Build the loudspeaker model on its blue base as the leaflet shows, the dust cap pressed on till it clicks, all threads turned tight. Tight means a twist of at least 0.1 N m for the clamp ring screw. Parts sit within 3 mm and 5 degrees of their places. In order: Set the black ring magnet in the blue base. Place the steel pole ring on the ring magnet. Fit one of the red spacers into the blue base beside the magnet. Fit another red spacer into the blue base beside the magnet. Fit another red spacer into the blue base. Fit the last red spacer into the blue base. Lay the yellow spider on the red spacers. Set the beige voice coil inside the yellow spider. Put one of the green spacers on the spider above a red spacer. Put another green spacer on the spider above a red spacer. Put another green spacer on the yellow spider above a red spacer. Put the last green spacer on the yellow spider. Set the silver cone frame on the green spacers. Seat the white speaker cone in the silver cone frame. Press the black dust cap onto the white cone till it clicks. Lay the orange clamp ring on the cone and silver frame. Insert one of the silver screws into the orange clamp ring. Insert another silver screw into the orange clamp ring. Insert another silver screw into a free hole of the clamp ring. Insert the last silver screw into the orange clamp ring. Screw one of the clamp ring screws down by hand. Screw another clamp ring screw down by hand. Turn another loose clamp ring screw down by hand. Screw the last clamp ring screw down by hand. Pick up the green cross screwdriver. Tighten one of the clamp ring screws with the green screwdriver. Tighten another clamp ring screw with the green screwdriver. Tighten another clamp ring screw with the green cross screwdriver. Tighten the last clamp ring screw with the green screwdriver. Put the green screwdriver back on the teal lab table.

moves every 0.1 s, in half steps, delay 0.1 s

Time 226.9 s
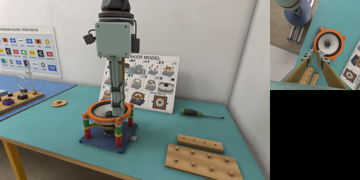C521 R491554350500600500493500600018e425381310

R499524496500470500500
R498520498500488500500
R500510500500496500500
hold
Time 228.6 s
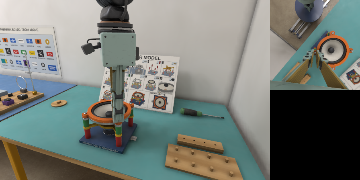C521 R490560349500600500475500597010e427382312

R500500500500562500497
R500500500500578500500
R500500500500582500500
R500500500500580500500
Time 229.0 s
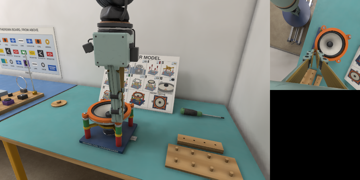C521 R490560349500600500519500598010e427382312

R500500500500580500500
R500500500500582500500
R500500500500582500500
R500500500500580500500
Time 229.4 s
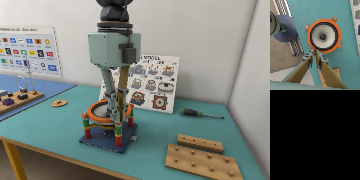C521 R490560349500600500577500563010e427382312

R500500498500580500500
R500500498500580500500
R500500500500582502500
R498500500500580502500
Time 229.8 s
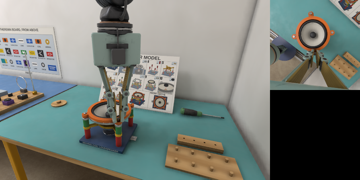C521 R491560349500600500600500508010e428382312

R498500498498580500500
R498500498498580500500
R498500498500580500500
R498500500500582500500
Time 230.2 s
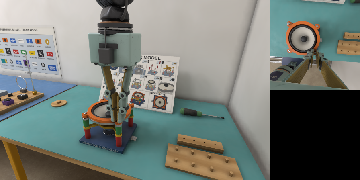C521 R491560349500600500586500450010e427382312

R498500500500580500500
R498500500500580502500
R498500500500582502500
R498498500500580500500
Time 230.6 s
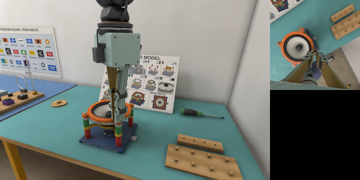C521 R491560349500600500549500413010e428382312

R498498500500580500500
R498498500500580500500
R498498500500582502500
R498498500502582500500
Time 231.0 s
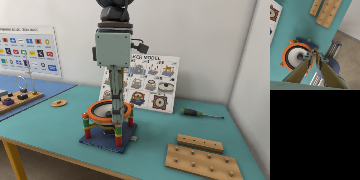C521 R491560349500600500490500400010e427382312

R498498500502580500500
R498498500500580500500
R498498500500580502500
R498498500500582500500
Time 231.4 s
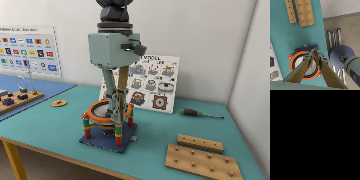C521 R491560349500600500435500424010e427382312

R498498500500582500500
R498498500500580500500
R498498500500580500500
R498498500500582500500
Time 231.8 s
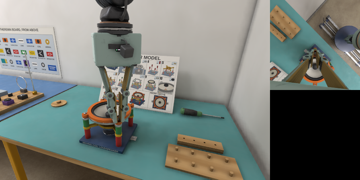C521 R491560349500600500403500475010e427382312

R500498500502580500500
R500498500502580500500
R500498500500580500500
R500498502500580500500
